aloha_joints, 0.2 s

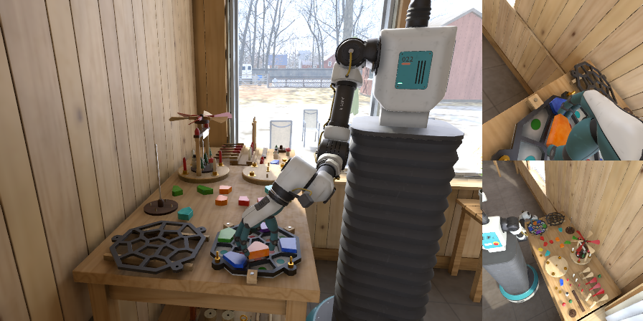R joints 14 4 81 -28 -76 58, 482 -346 47, -4 -1 -100, 55 -83 -1, 52, tips 15 11 125, 24 78 125, 7 79 125, -10 43 56, -22 42 51. Torso joints 461. Base. Camera 1131 -130 489, -89 -36 -29, -37 93 0
[0.238, 0.072, 1.407, -0.481, -1.319, 1.011, 0.54, 0.015, 0.011, 0.125, 0.024, 0.078, 0.125, 0.007, 0.079, 0.125, -0.010, 0.043, 0.056, -0.022, 0.042, 0.051, 0.461, 0.000, 0.000, 0.000]

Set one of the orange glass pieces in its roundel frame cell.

[0.238, 0.073, 1.388, -0.481, -1.301, 1.023, 0.39, 0.017, 0.032, 0.122, 0.023, 0.066, 0.124, 0.005, 0.068, 0.122, -0.010, 0.042, 0.056, -0.021, 0.041, 0.051, 0.461, 0.000, 0.000, 0.000]
